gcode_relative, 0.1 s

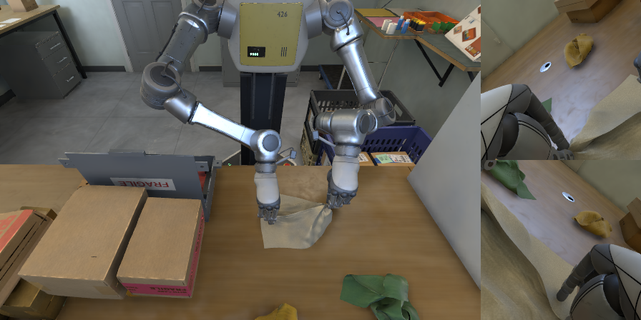R 650 1 18, 1 0 -100, 100 4 1, 18, tips 15 27 134, 17 76 136, 7 47 80, -11 44 71. L 660 170 96, 1 0 -100, -99 12 -1, 0, tips 17 -43 133, 18 -58 134, 7 -49 68, -11 -47 60. Base. Camera 1099 -71 682, -72 -3 -69, -3 100 -1

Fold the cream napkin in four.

T1 G91 G1 X-0.1 Y0.2 Z-1.2 A0.0 B0.0 C0.0 S18.2
